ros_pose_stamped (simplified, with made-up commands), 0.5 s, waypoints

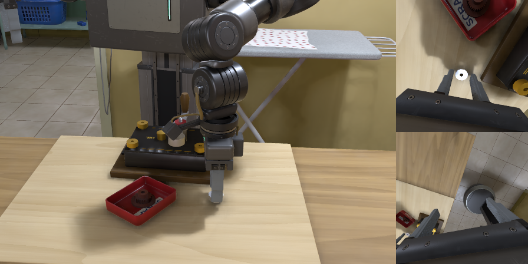R 457 -192 1138, 1 1 -100, -73 -68 -1, 110. L 630 321 915, 0 0 -100, -96 -27 0, 38. Base. Camera 1326 458 1390, -87 -22 -45, -25 97 1
right_pose: {position: {x: 0.4569, y: -0.1924, z: 1.1375}, orientation: {x: -0.918, y: 0.398, z: -0.002, w: 0.004}}
right_gripper: {position: 0.1100}
left_pose: {position: {x: 0.6298, y: 0.3209, z: 0.9154}, orientation: {x: 0.796, y: -0.605, z: 0.000, w: 0.001}}
left_gripper: {position: 0.0384}
base: {forward: 0.0000, left: 0.0000, turn_left: 0.000}

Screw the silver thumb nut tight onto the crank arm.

right_pose: {position: {x: 0.4570, y: -0.1927, z: 1.1375}, orientation: {x: -0.919, y: 0.395, z: -0.001, w: 0.002}}
left_pose: {position: {x: 0.6304, y: 0.3210, z: 0.9042}, orientation: {x: 0.796, y: -0.605, z: 0.001, w: 0.001}}
left_gripper: {position: 0.0004}
base: {forward: -0.0002, left: 0.0000, turn_left: 0.000}
